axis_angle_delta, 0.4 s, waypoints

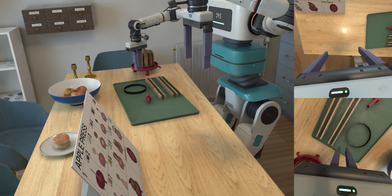R 437 -440 116, 0 0 -100, 93 38 0, 20. L 420 320 356, 0 0 -100, 0 -100 0, 128. Base. Camera 863 1198 640, -25 -88 -40, -95 30 -6

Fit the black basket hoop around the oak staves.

right position: 10.5 10.1 -5.8; rotation: 0.18 -0.35 -0.92 1.7
left position: 0.0 0.0 0.0; rotation: -0.89 0.45 0.00 0.1
base: 0.0 0.0 0.0
